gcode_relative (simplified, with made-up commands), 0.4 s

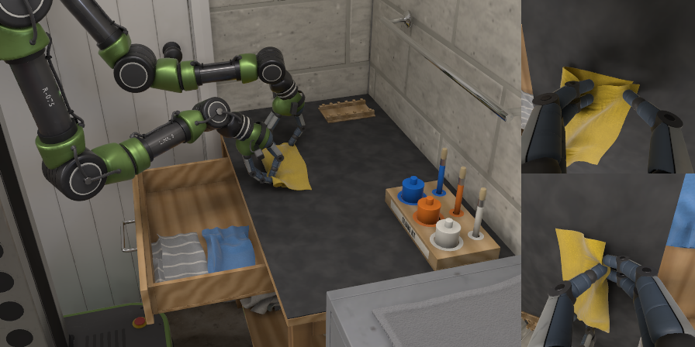R 550 -33 830, 28 0 -96, -96 -7 -28, 0, tips 0 -10 143, 12 2 145, -12 1 146. L 631 142 824, -19 0 -98, 97 13 -19, 41, tips 0 30 146, 12 -28 146, -12 -28 147. Base. Camera 278 -1309 1649, 17 83 -53, 97 -22 -5

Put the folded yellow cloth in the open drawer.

T2 G91 G1 X-1.1 Y-0.6 Z10.7 A0.0 B0.0 C0.0 S31.2
T2 M100 (thumb) 0.0 -7.6 -0.5
T2 M100 (index) 0.0 5.1 0.1
T2 M100 (middle) 0.0 5.1 0.1
